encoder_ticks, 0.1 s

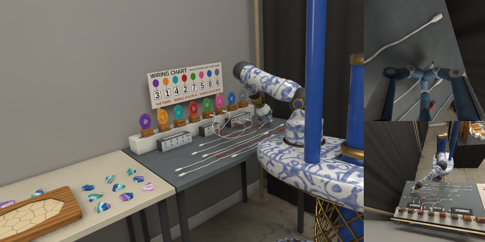R joints -6 65 -52 91 32 26 103, 520 -377 852, 2 -56 -83, -84 -45 29, 1, tips 0 -9 132, 6 3 130, -8 6 133. Torso joints 543. Base. Camera -491 943 1347, 81 -52 -26, -56 -82 -11
1977,2784,1455,3084,2410,2348,3217,1,0,-9,132,6,3,130,-8,6,133,543,0,0,2048

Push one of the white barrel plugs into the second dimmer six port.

1977,2724,1488,3137,2396,2279,3142,0,0,0,126,-2,-2,124,4,-3,123,543,0,0,2048
